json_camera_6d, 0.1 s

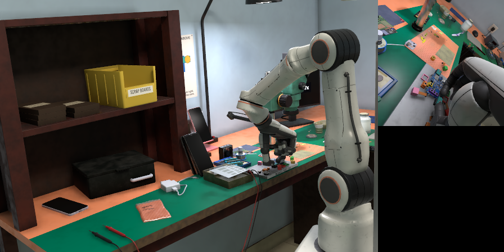R 319 143 1684, 11 98 19, 73 -21 65, 8, tips 24 46 155, 25 87 157, 9 63 97, -14 59 84, -31 57 77. Camera 560, -8 -97 -22
{"arm": {"position": [0.319, 0.143, 1.684], "rotation": [-0.670, -0.075, 0.738, 0.735, -0.208, 0.646], "gripper": 0.008, "thumb": [0.024, 0.046, 0.155], "index": [0.025, 0.087, 0.157], "middle": [0.009, 0.063, 0.097], "ring": [-0.014, 0.059, 0.084], "little": [-0.031, 0.057, 0.077]}}

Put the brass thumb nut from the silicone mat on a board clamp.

{"arm": {"position": [0.318, 0.139, 1.682], "rotation": [-0.670, -0.075, 0.739, 0.735, -0.208, 0.646], "gripper": 0.008, "thumb": [0.024, 0.046, 0.155], "index": [0.025, 0.086, 0.156], "middle": [0.008, 0.063, 0.100], "ring": [-0.014, 0.057, 0.091], "little": [-0.030, 0.056, 0.083]}}
